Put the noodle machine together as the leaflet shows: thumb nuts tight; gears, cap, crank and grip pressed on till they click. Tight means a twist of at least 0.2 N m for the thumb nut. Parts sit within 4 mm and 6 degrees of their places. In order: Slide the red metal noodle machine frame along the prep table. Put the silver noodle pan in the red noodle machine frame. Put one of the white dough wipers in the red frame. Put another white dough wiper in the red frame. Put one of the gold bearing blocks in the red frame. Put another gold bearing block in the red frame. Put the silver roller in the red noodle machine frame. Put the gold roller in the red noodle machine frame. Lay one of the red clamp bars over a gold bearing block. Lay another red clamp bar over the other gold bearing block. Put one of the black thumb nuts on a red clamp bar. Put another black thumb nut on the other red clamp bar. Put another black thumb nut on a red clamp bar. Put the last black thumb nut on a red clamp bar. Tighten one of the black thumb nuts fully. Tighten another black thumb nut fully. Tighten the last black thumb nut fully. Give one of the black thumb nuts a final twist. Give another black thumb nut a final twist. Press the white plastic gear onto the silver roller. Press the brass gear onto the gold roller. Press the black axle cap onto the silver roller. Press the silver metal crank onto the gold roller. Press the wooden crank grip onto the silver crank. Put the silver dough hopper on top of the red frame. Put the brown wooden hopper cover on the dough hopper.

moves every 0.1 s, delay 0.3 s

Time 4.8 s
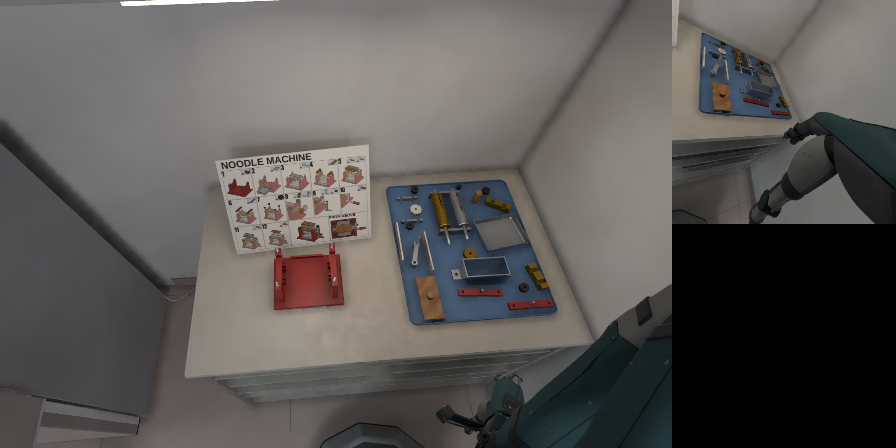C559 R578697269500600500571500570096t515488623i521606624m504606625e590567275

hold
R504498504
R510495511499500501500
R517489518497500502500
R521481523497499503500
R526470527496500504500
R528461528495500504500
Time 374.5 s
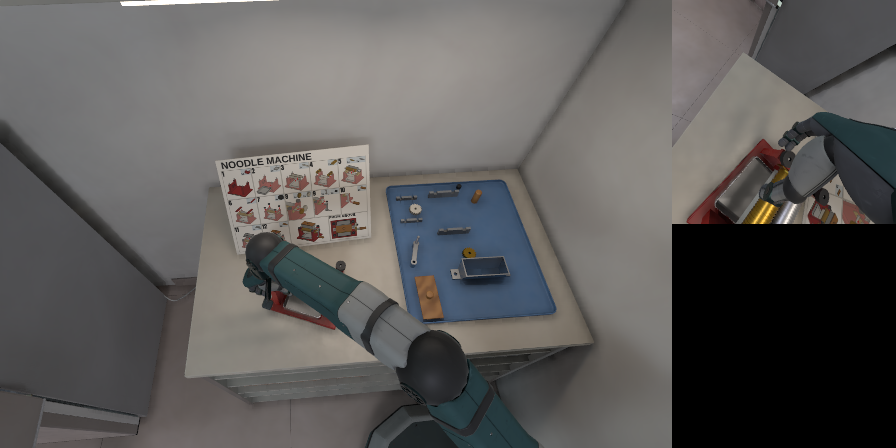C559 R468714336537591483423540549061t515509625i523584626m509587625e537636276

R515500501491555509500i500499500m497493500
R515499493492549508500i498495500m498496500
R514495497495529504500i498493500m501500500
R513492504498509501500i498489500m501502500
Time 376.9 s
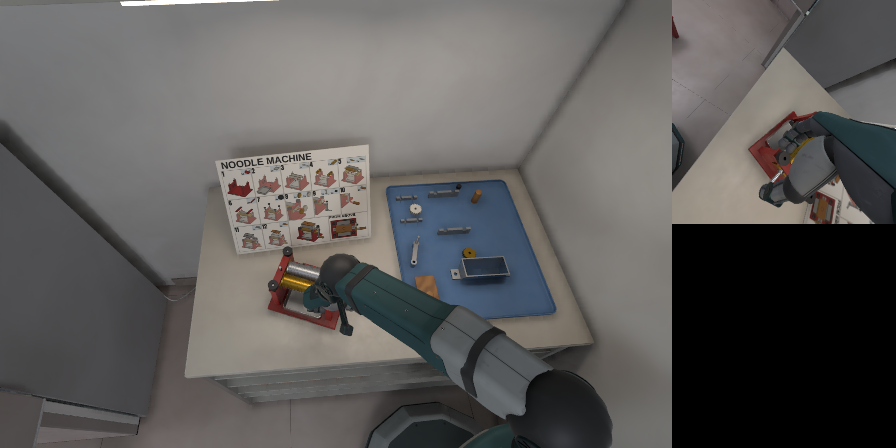C559 R505708322545589510411543517059t515509625i523584625m506584625e563612257

R500500500
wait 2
R500507500
R501513500
R502512504500501500500
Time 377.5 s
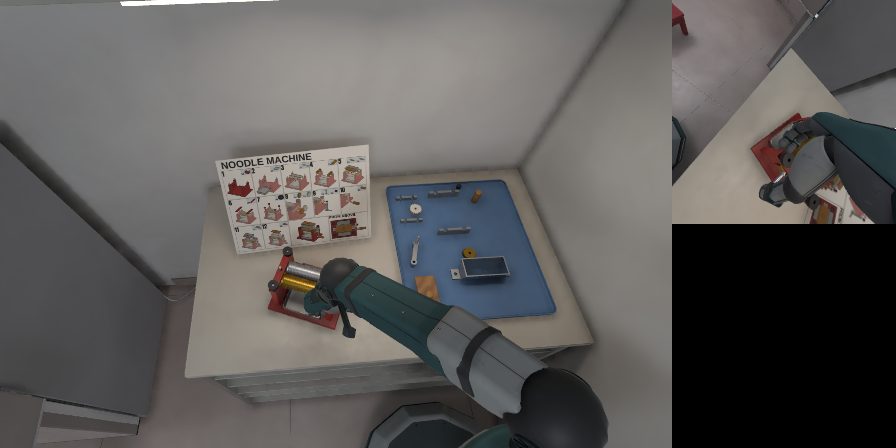C559 R505709322546588511411544515059t515509625i523584625m506584625e563612257

R503505508499505501500
R497501511497522504500
R492501513494541507500
R496501516492552509500
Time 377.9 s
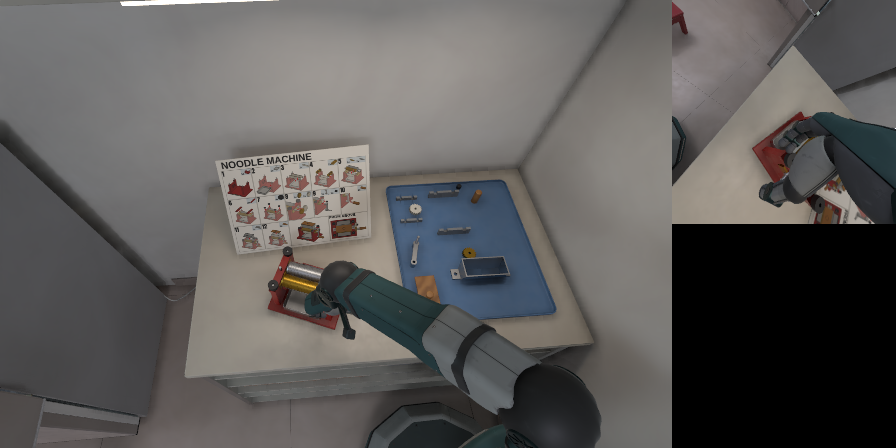C559 R506713322546588510412544516060t515509625i523584625m507584625e562613259

R505501514492555510500
R512500510492556510500m498497500
R514500506492556510500
R514500498492554510500i500499500m499495500
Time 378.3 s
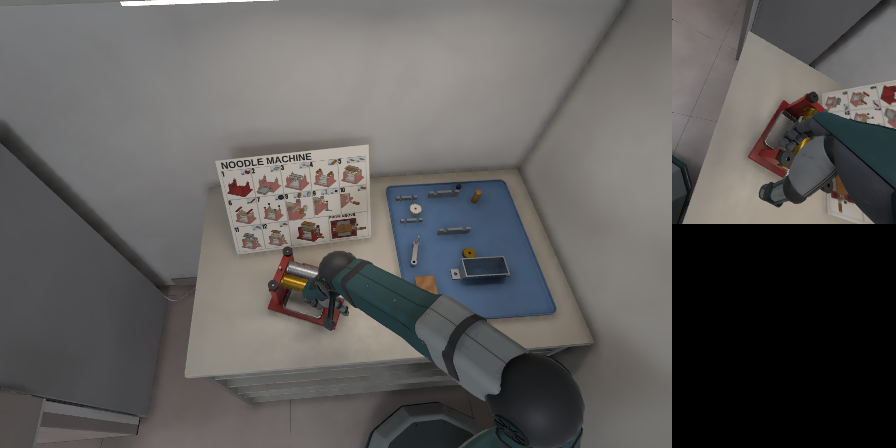C559 R503714326534592478430540559061t515509625i523584625m507587625e561615263

R514500492493546509500i499497500m500499500
R511499501498513502500i499495501
R504498514503476494500i499493501m501501500
R488499515507453490500i499494501
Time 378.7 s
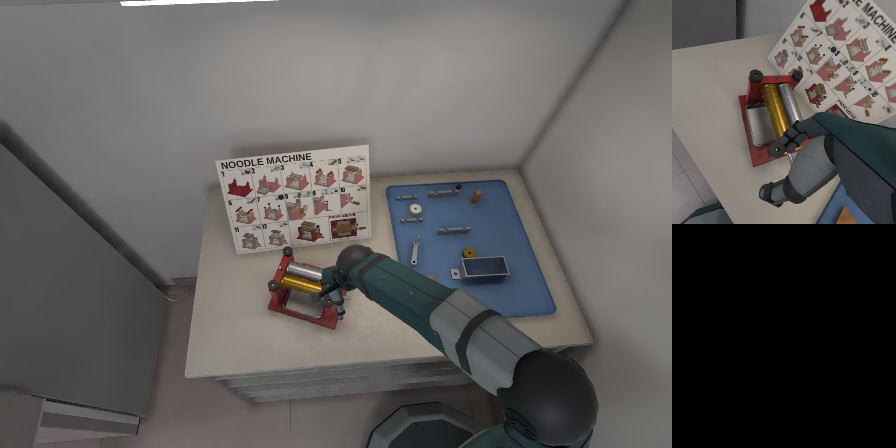C559 R506714325489590457489542590062t515509625i525589625m506583625e566612260

R475499503508444490500i500499500
R475499484508441490500i500501500m500501500
R485500473508441491500
R504502478508445491500
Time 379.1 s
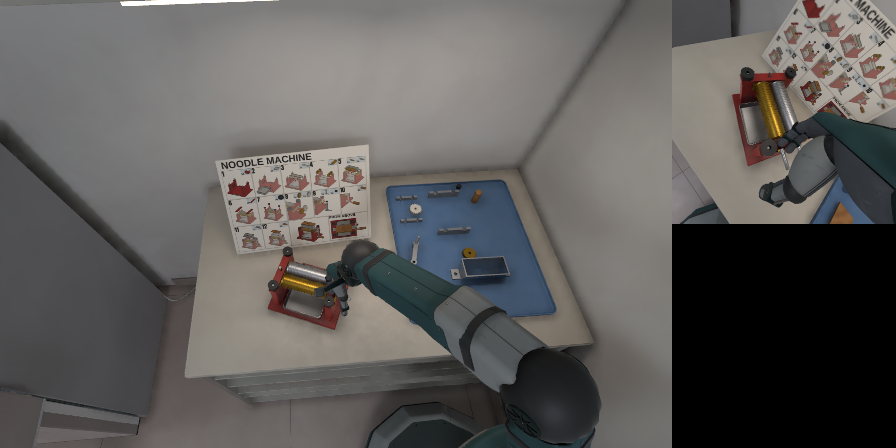C559 R504713330520592466448539576058t515509625i523582626m506584625e561615265

R517502491507456492500
R510502503501492498500
R498502509495530505500
R497501513492550509500m499496500
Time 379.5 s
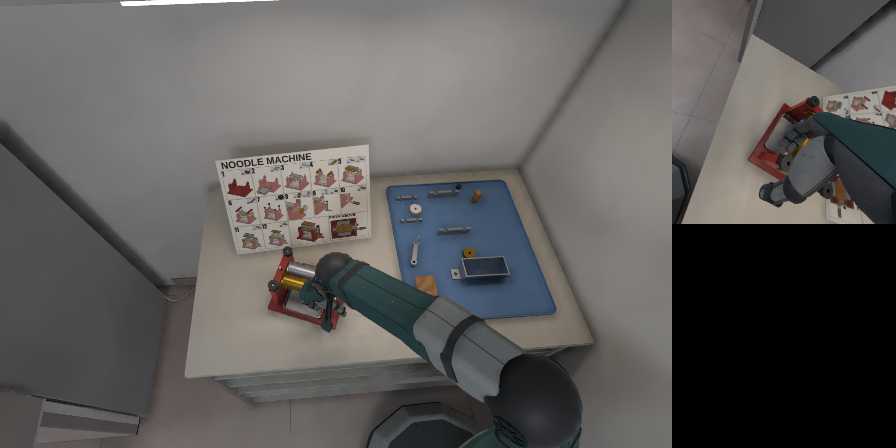C559 R505713323545589504413542525060t515509625i523584626m507586625e561614260

R505500513492556509500m499496500
R511500510492557510500m499496500
R514501506492557510500m498495500
R514501498492555510500m499495500
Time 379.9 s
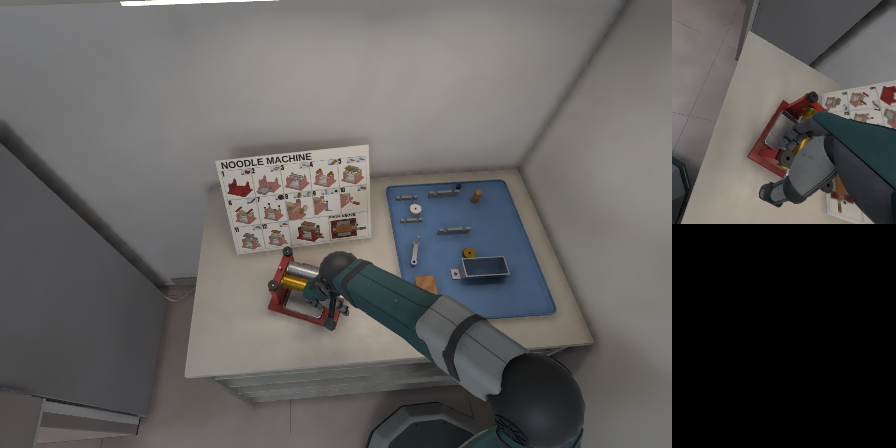C559 R503714326534592479429539558061t515509625i524584626m507587625e561615263

R514500492493547508500m500498500
R511499502498513502500i499494500m501501500
R505498515503477494500i498492500
R488499515506454490500i499493499m500502500
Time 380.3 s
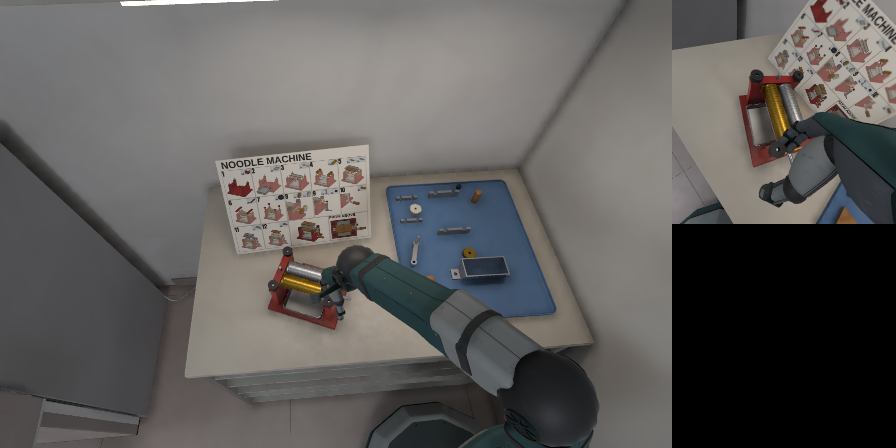C559 R506714326494590457483541590062t515509625i525590626m506582625e566612260

R475499503507445490500i500499500
R475500484508441490500i501502500
R485500473509441491500
R504501478509445491500
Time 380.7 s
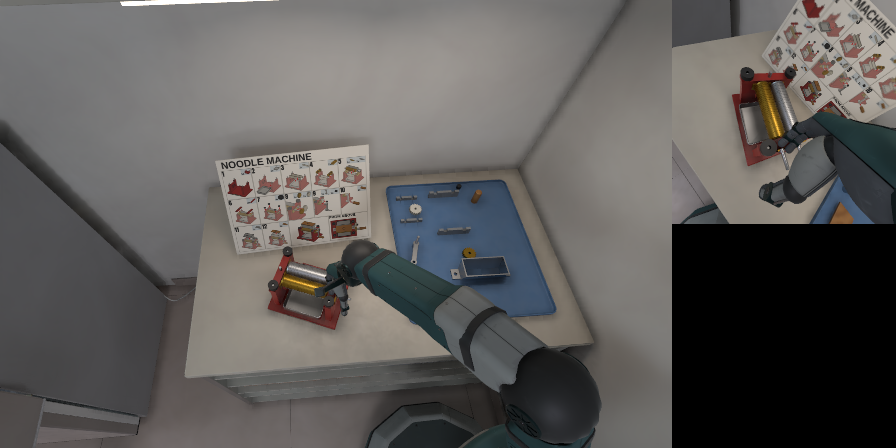C559 R504713329520592466449540576058t515509625i523582625m506584625e561616265

R517502491507456492500
R510502503501492498500
R497502509495529505500
R497501513492550508500m499496500
